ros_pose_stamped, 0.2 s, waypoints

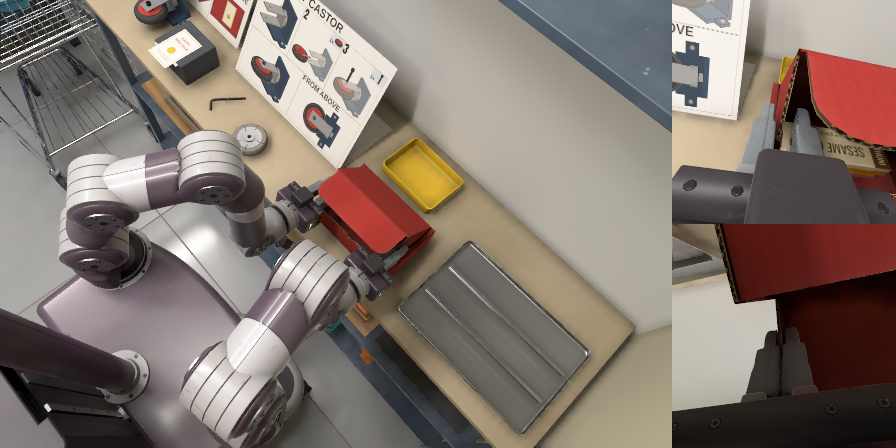R 481 -169 125, 96 -6 -26, 7 100 1, 6. L 483 30 124, 96 -6 -27, -5 -100 1, 20. Base. Camera 104 -296 1073, 31 25 -92, 71 -71 5
right_pose: {position: {x: 0.4814, y: -0.1690, z: 0.1251}, orientation: {x: 0.031, y: 0.793, z: -0.016, w: 0.608}}
right_gripper: {position: 0.0061}
left_pose: {position: {x: 0.4830, y: 0.0298, z: 0.1239}, orientation: {x: 0.797, y: -0.018, z: 0.604, w: 0.021}}
left_gripper: {position: 0.0202}
base: {forward: 0.0000, left: 0.0000, turn_left: 0.000}

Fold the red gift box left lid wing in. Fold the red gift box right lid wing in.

right_pose: {position: {x: 0.4812, y: -0.1684, z: 0.1237}, orientation: {x: 0.032, y: 0.796, z: -0.014, w: 0.604}}
right_gripper: {position: 0.0042}
left_pose: {position: {x: 0.4528, y: 0.0343, z: 0.1342}, orientation: {x: 0.798, y: -0.015, z: 0.603, w: 0.022}}
left_gripper: {position: 0.0122}
base: {forward: 0.0004, left: -0.0008, turn_left: 0.000}
